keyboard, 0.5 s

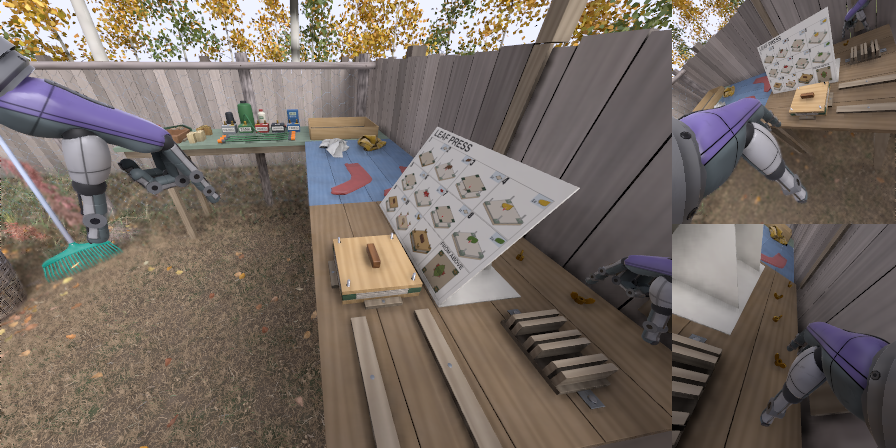R 507 349 247, 0 100 0, 13 0 99, 72, tips 15 -12 123, 15 105 124, 7 44 74, -10 41 66. L -207 141 229, 0 100 0, -69 0 -72, 72, tips 15 13 123, 15 -106 124, 6 -44 74, -10 -40 66. Base. Head 0 35. Camera 411, 0 57 82, 100 0 0

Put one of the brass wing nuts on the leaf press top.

R> d2 f7 w12 e7 x9 thumb 0 6 2 index 0 -13 2
